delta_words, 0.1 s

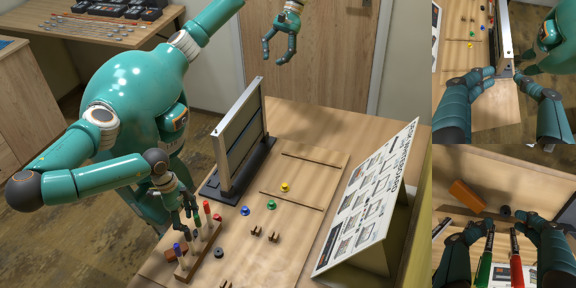R -205 902 722, 19 98 -6, 24 1 97, 36, tips 0 -27 145, 12 26 146, -12 26 147. L 94 657 1153, -47 78 -42, -80 -16 58, 32, tips 0 25 145, 12 -24 146, -12 -24 146. Base. Camera 980, -9 65 75, 99 14 0

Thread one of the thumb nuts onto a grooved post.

R right 2 down 10 tipaway 0 open 1t500500501i500500500m500500500 L open 1t500500500i500500500m500500500 B500500500
